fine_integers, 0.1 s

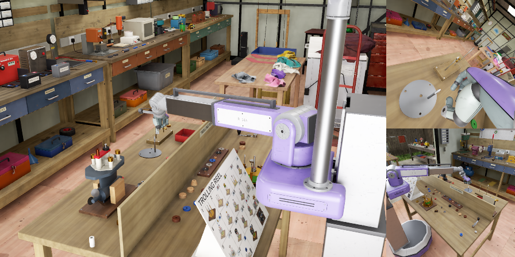R 777 -406 121, -1 0 -100, 35 -94 0, 4, tips 17 32 104, 18 64 105, 6 36 87, -9 31 78, -18 32 70. Base. Camera -83 1388 907, 33 -87 -36, -94 -35 0
77730,-40562,12060,-30870,-5628,98,363,1740,3170,10378,1824,6428,10526,608,3639,8682,-857,3134,7837,-1831,3194,7046,0,0,0

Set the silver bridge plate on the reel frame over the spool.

79024,-41672,11436,-30325,-8315,28,416,1742,3173,10352,1817,6429,10529,601,3671,8721,-859,3127,7800,-1794,3216,7097,-3,0,1
